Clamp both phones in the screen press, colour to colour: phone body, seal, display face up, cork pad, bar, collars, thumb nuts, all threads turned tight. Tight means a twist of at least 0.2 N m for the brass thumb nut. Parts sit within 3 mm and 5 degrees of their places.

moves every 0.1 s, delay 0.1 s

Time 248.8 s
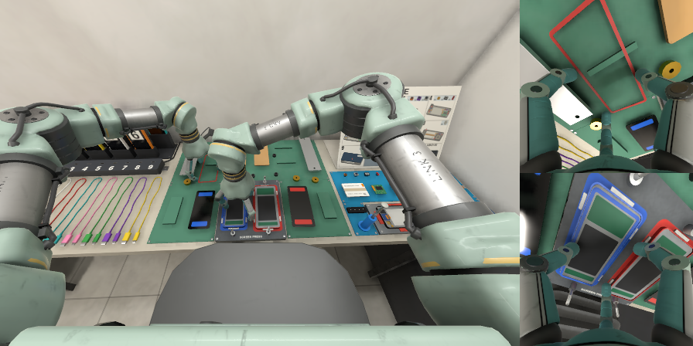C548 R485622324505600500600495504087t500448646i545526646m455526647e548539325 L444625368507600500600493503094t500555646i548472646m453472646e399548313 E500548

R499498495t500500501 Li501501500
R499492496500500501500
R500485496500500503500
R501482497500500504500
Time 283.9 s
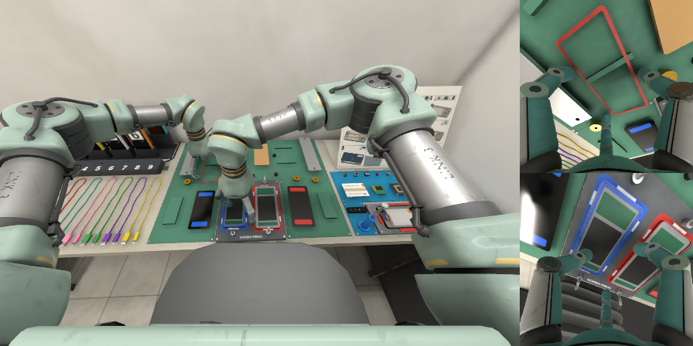C548 R484615322501600500600499504087t500468647i545526646m439535647e550536324 L447626370502600500600498501101t500559647i551471647m450471647e404547316 E500548

hold
hold
Lm499500500
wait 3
Lt500495500i497502500m503502500
Lt500488500i490506500m510506500
hold
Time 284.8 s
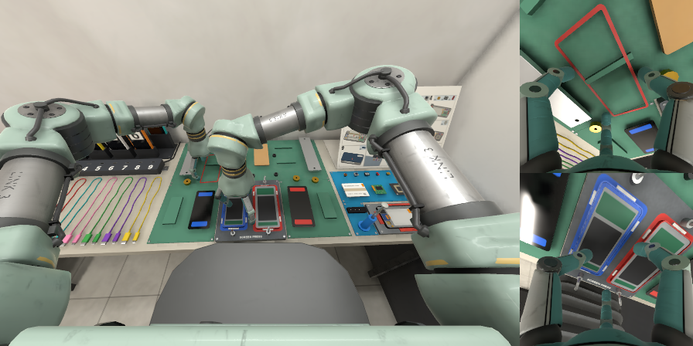C548 R484615322500600500600500504087t500468647i545526646m439535647e550536324 L447626370501600500600499501098t500556647i550471647m450471647e404547316 E500548

Lt500497500i490506500m510506500
Lt500504500i500501500m500501500
Lt500501500i498503500m501503500
L501500499t500498500i500502500m499502500
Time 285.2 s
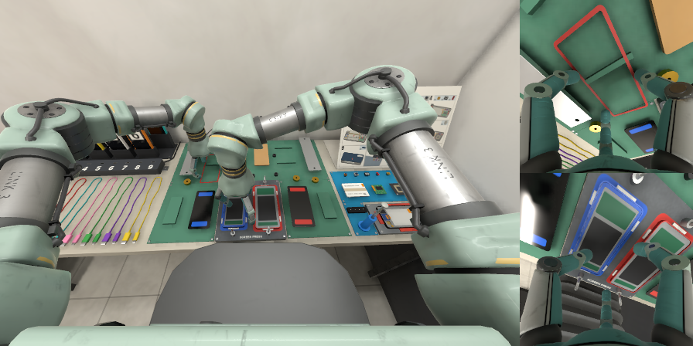C548 R484615322500600500600500504087t500468647i545526646m439535647e550536324 L447626370501600500600499501088t500555647i543474647m457474647e404547316 E500548

Lt500495500i496504500m503504500
Lm504503500
L501500499500500499500
L501499499500500498500
L500499499500500497500
L500499499500500496500
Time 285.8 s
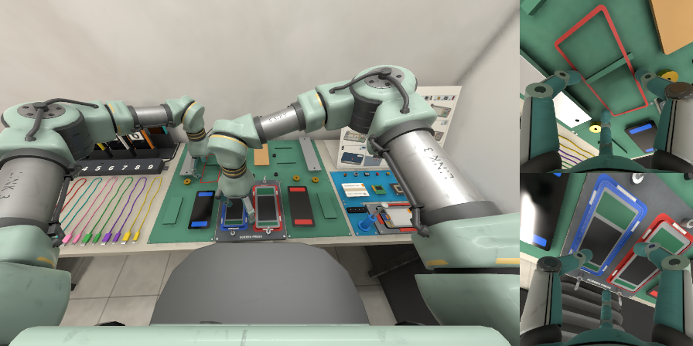C548 R484615322500600500600500504087t500468647i545526646m439535647e550536324 L447626370503600500600497501086t500554647i542474647m458474647e404547316 E500548

hold
Lt500495500i496504500m503504500
hold
hold
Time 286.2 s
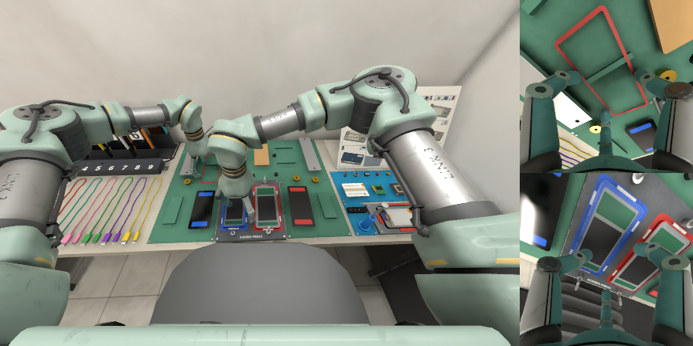C548 R484615322500600500600500504087t500468647i545526646m439535647e551536324 L447626370505600500600495501084t500553647i541474647m459475647e403548315 E500548

hold
L501500498500500499500
hold
L501500498500500498500
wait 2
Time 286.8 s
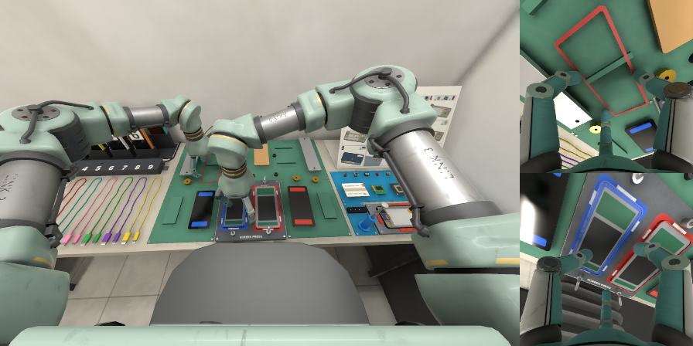C548 R484615322500600500600500504087t500468647i545526646m439535647e551536324 L447625370507600500600493501082t500551647i541475647m459475647e402548315 E500548

Li496504499m503503499
hold
L502500498500500500500
hold
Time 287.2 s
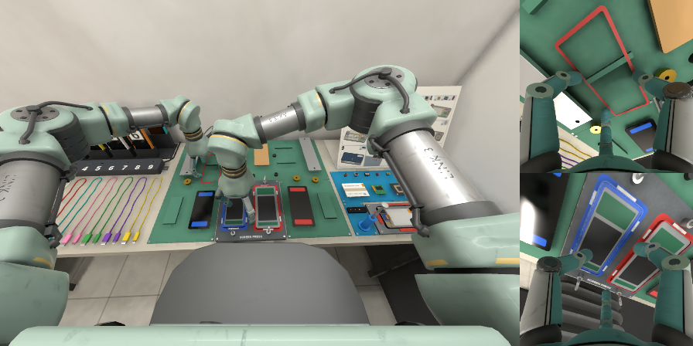C548 R484615322501600500600499504087t500468647i545526646m439535647e551536324 L447626370507600500600493501080t500550647i540475646m461476646e402548315 E500548

hold
hold
hold
L502499499
hold
hold
hold
L502498498
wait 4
L502497499
L502496499
L502494499t500496500i495505500m503503500
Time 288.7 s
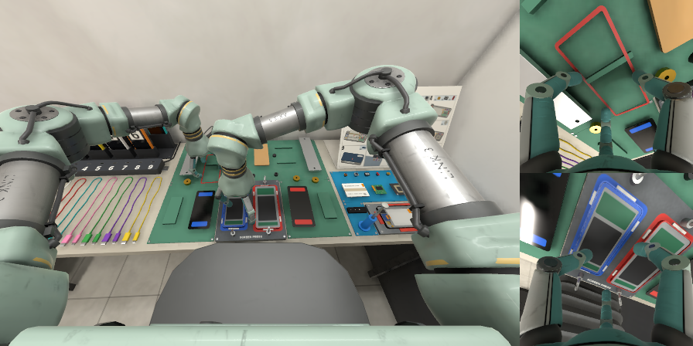C548 R484615322501600500600499504087t500468647i545526646m439535647e551536324 L447625370507600500600493501078t500550647i540475646m462477646e402548315 E500548

L502493499
L501490499t500496500i496503500m503502500
L500489499t500496500i496503500m504502500
L500490499i501499501m499500501
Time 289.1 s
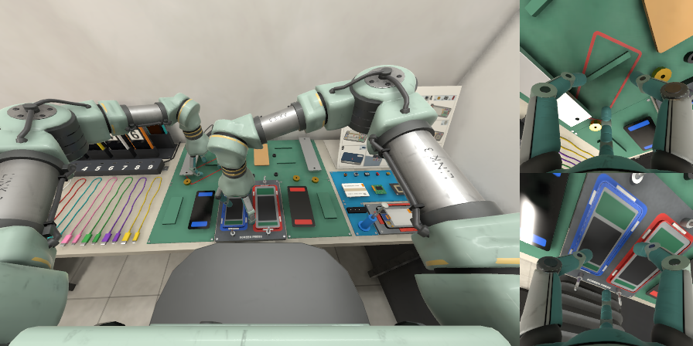C548 R484615322500600500600500504087t500468647i545526646m439535647e550536324 L447623370507600500600493501068t500545647i535480646m465480646e402547315 E500548

Lt500497500
Li503498500m498499500
hold
R503499499500502500500t500480500i499500500m516490500 L501498499500496500500t500504500i504498500m496497500
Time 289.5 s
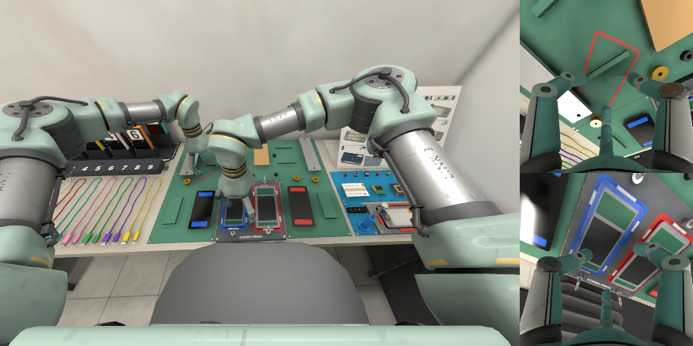C548 R484615322500600500600500504087t500468647i545526646m439535647e550536324 L447622370507600500600493501068t500542647i537479647m464479647e402546315 E500548

R510498499500509500500t500474500i505503500m511494500 L501497498499479501500t500510500i508495500m491495500
R519497500500521500500 L500495497498460501500t500509500i508496500
R530495501500537500500 L500494496497445502500
R539495501500551500500 L500493496497439502500
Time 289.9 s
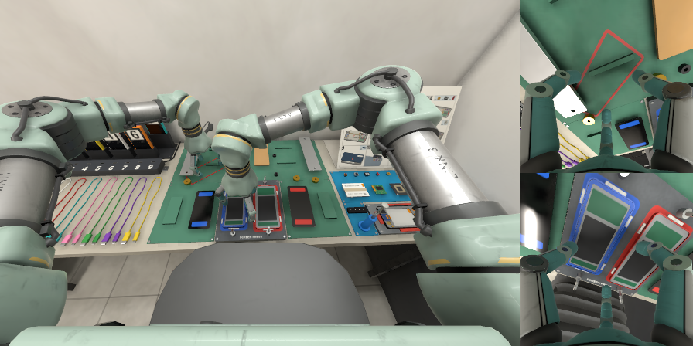C548 R488615322501600500599499486098t500443647i549529647m450529647e555536324 L447621369506600500594494533086t500551647i544475647m456475647e402546314 E500548

R544495501500561500500 L500493495497437502500
R546495501500565500500 L500494495497436502500
R546494501501566500500 L500495494497436502500
R546494501501566500500 L499496494498436502500
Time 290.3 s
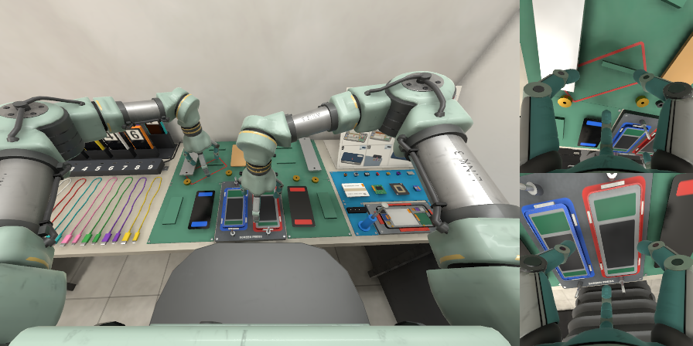C548 R502613323500600500568500427099t500442647i550529647m450529647e570539323 L446619368504600500551498586087t500552647i545474647m455474647e401546314 E500548

R547494501500566500500 L499498493498436502500
R547495501500567500500 L498499493499436502500
R546495501500567500500 L499500493499437502500
R546495502500567500500 L499500494499440502500
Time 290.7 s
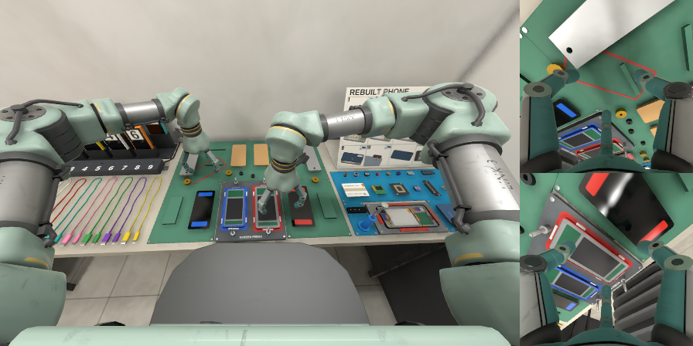C548 R517612324500600500501500400099t500442647i550529646m450529647e586542319 L446619366501600500483500599087t500552647i545474647m455474647e399548313 E500548

R546494501500566500500 L499499495500451502500
R546495501500566500500 L499499496500463501500
R546495501500566500500 L500499497500479501500
R546496501500566500500 L500499498500489500500
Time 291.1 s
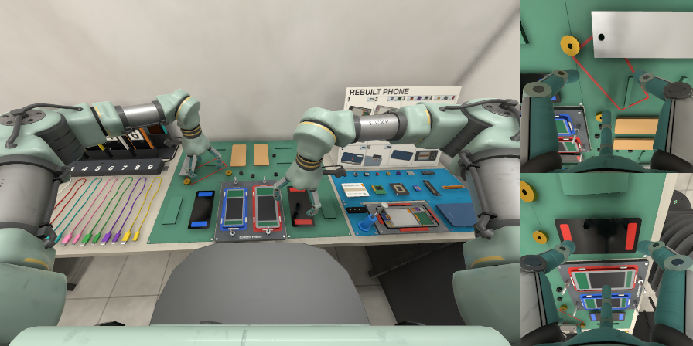C548 R531611325500600500434500425099t500442647i550529647m450529647e600546313 L445620365500600500440500580087t500552647i545474647m455474647e399549313 E500548

R545498501499565500500
R542500502499561500500 L500499499500499500500
R534504501499547500500
R524506500500531499500
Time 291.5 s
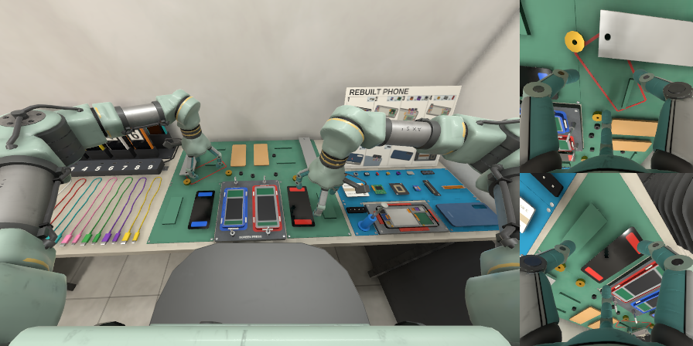C548 R544611326499600500402499483099t500442647i550529647m450529647e612550305 L445620365500600500438500578087t500552647i545474647m455474647e398549313 E500548

R513505500500516499500
hold
R501500499
hold
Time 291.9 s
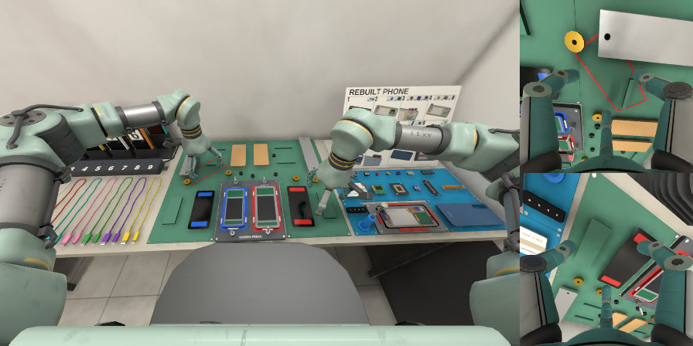C548 R548612326500600500400500497099t500442647i550529647m450529647e614552303 L445620365500600500438500578087t500552647i545474647m455474647e398549313 E500548

hold
hold
hold
R499499499
hold
hold
R499499499
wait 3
L499505499
L499511499
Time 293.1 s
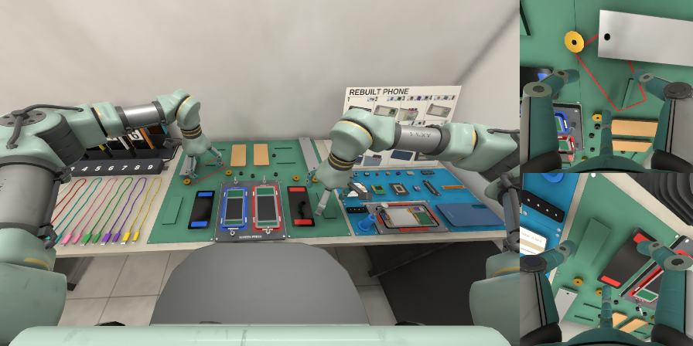C548 R548612326500600500400500497099t500442647i550529647m450529647e614552303 L445620365500600500438500578087t500552647i545474647m455474647e398549313 E500548

L499515499
L500515499
L500511499
L500507499
